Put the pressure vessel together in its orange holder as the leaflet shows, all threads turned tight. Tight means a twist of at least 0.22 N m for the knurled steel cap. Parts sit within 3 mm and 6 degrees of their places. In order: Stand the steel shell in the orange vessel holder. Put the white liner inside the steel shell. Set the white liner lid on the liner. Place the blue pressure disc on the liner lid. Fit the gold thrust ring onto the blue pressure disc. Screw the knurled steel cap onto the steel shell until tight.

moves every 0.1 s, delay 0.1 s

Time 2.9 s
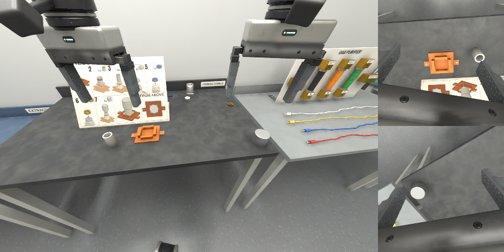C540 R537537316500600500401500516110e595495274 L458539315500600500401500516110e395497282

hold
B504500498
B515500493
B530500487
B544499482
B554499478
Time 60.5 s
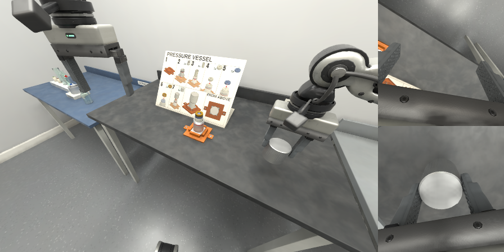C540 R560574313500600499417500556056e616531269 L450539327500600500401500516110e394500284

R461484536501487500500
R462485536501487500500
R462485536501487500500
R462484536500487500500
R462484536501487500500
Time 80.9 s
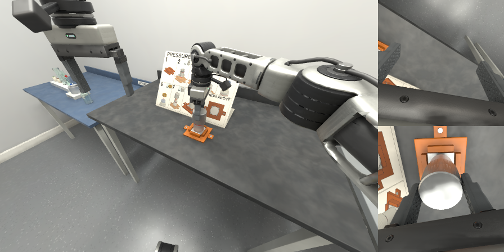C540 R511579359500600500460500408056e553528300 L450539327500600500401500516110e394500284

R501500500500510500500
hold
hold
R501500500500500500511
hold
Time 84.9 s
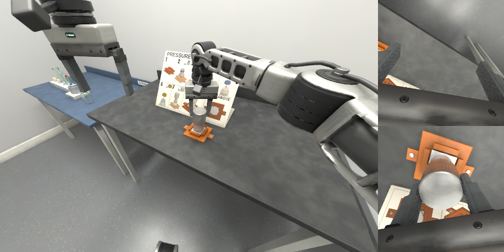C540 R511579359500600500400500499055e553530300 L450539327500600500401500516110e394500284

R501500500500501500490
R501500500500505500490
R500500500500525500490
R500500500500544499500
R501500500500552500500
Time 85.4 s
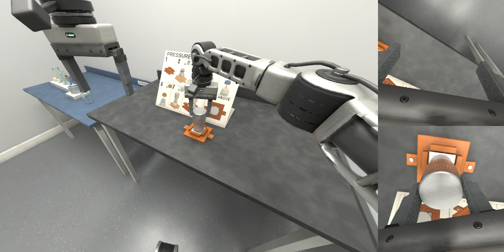C540 R511579359500600500403500525055e552530300 L450539327500600500401500516110e394500284

R501500500500554500500
R501500500500555500500
R500500500500554500500
R500500500500554500500
R500500500500554500500
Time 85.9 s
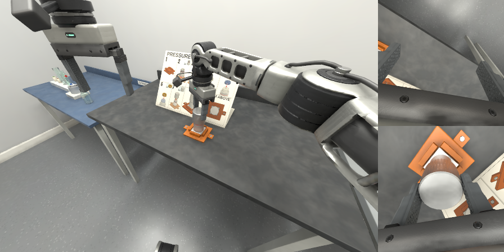C540 R511579359499600500469500595055e553530300 L450539327500600500401500516110e394500284

R500500500500554500500
R500500500500554500500
R500500500500554500500
R500500500500554500500
R501500501500555500500
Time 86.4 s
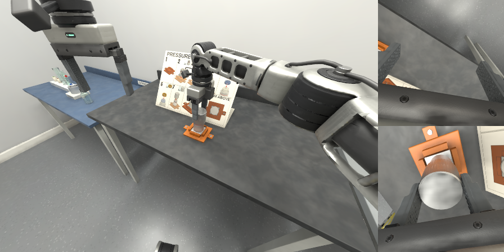C540 R511579359500600500565500576055e553529300 L450539327500600500401500516110e394500284

R501500501500555500500
R500500500500554500500
R500500500500554500500
R501500501500554500500
R501499501500554500500
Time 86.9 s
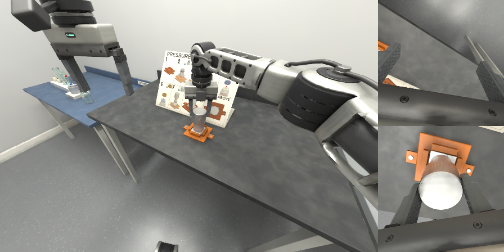C540 R511579359500600500599500484055e553529300 L450539327500600500401500516110e394500284

R501500501500554500500
R501500500500555500500
R501500500500555500500
R501499501500554500500
R501499501500554500500
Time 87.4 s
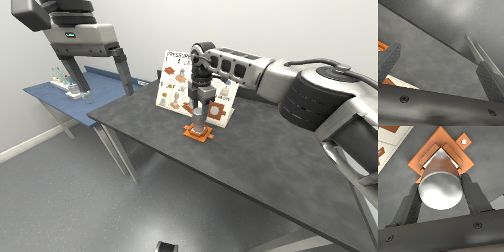C540 R511579359500600500539500408055e553529300 L450539327500600500401500516110e394500284

R501499500500554500500
R501499500500555500500
R501499500500550500500
R501499500500529500500
R501499500500510500500
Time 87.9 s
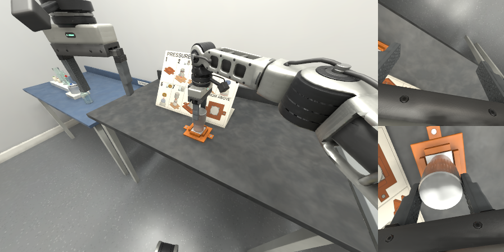C540 R511579359500600500448500415055e552529300 L450539327500600500401500516110e394500284

hold
hold
R501499500500500500512
hold
hold
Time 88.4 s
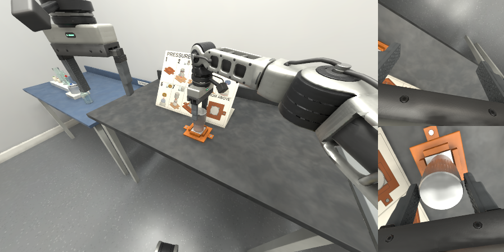C540 R511579359500600500445500417067e552529300 L450539327500600500401500516110e394500284

R499500500500499500500
R499500500500494500500
R500500500500476500500
R500500500500458500500
R500501500500450500500
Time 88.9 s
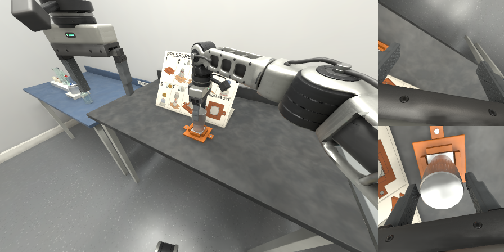C540 R511579359500600500467500406067e552528300 L450539327500600500401500516110e394500284

R500501500500449500500
R500500500500449500500
R500500500500448500500
R500500500500448500500
R500500500500449500500
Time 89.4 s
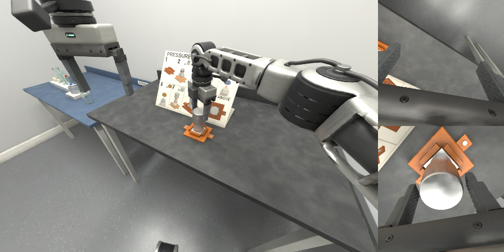C540 R511579359500600500559500419067e553529300 L450539327500600500401500516110e394500284

R500500500500449500500
R500500500500448500500
R500500500500448500500
R500500500500449500500
R500500500500449500500
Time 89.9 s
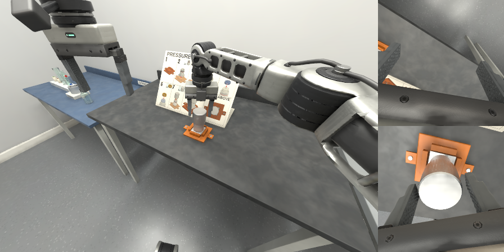C540 R511579359500600500600500503067e553529300 L450539327500600500401500516110e394500284

R500500500500448500500
R500500500500448500500
R500500500500449500500
R499500500500449501500
R499500500500448501500
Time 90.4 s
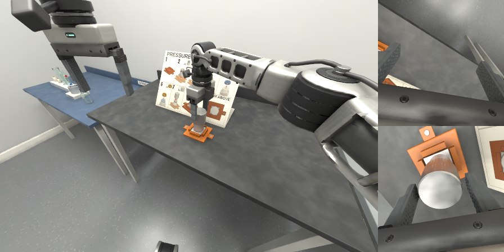C540 R511579359500600500554500584067e553529300 L450539327500600500401500516110e394500284

R500500500500448500500
R500500500500449500500
R500500500500449500500
R500500500500453500500
R500500500500472500500
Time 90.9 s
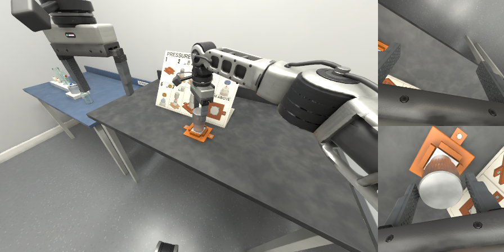C540 R511579359500600500455500589067e553530300 L450539327500600500401500516110e394500284

R500500500500491500500
hold
R500500500500500500460
R500500500500500500460
R500500500500500500460
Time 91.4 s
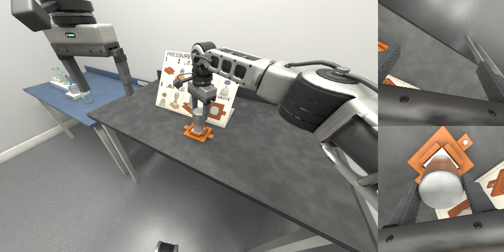C540 R511579359499600500448500585055e553530300 L450539327500600500401500516110e394500284

R500500500500500500490
R500500500500505500490
R500500500500523500490
R500500500500541500500
R500500500500549500500
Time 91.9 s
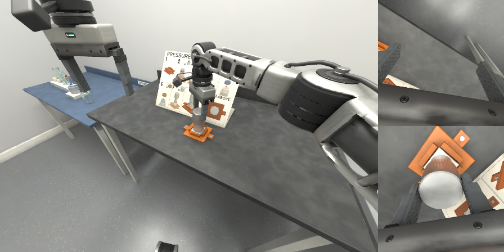C540 R511579359499600500469500595055e553530300 L450539327500600500401500516110e394500284

R500500500500550500500
R500500500500550500500
R500500500500550500500
R500500500500551500500
R500500501500551500500
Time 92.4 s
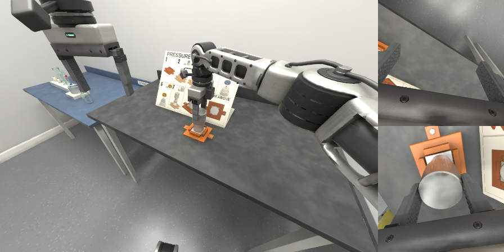C540 R511579359500600500558500581055e553529300 L450539327500600500401500516110e394500284

R500500501500550500500
R500500501500550500500
R501500500500550500500
R501500500500550500500
R501500501500551500500
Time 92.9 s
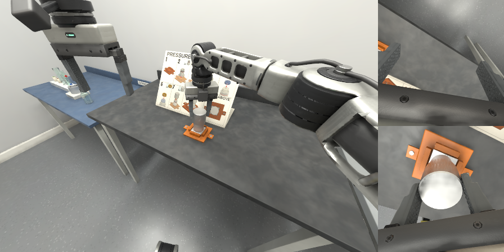C540 R511579359500600500600500500055e553529300 L450539327500600500401500516110e394500284

R501500501500551500500
R501500501500550500500
R501500501500550500500
R501500500500550500500
R501500500500548500500
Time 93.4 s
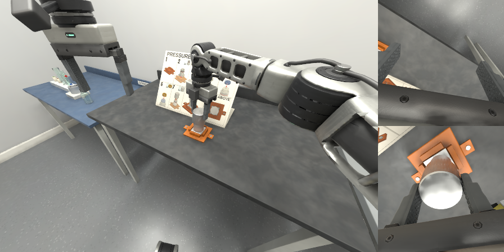C540 R511579359500600500559500419055e553529300 L450539327500600500401500516110e394500284

R501500501500540500500
R501500501500532500500
R501500500500525500500
R501500500500520500500
R501500500500517500500
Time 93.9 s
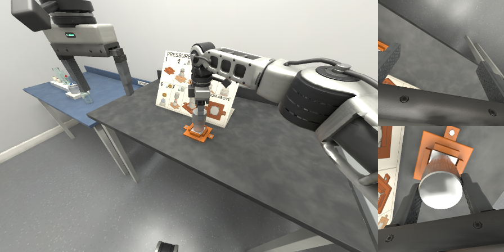C540 R511579359500600500500500400055e552529300 L450539327500600500401500516110e394500284

R501500500500515500500
R501500500500514500500
R501500501500512500500
R501500501500509500500
R501500500500506500500
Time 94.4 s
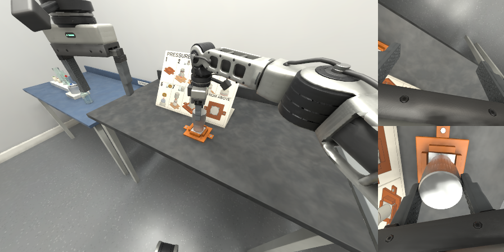C540 R511579359500600500477500403056e552529300 L450539327500600500401500516110e394500284

R501500500500506500500
R500500500500499500500
hold
hold
hold
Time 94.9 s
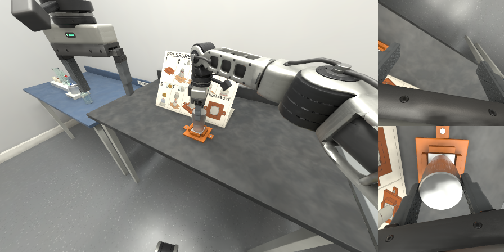C540 R511579359500600500476500403056e552529300 L450539327500600500401500516110e394500284

hold
R499500500500500500524
hold
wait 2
R500496500
R500487500
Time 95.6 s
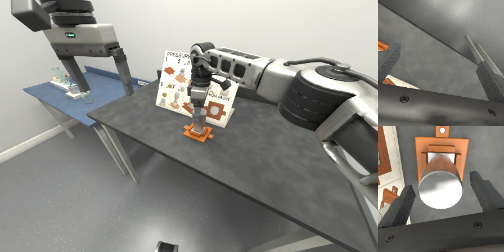C540 R511579359500600500476500403080e552528300 L450539327500600500401500516110e394500284

R502476498500499500500
R505467494
R512466486500498500500
R519473477500497500500
R521483476500496500500
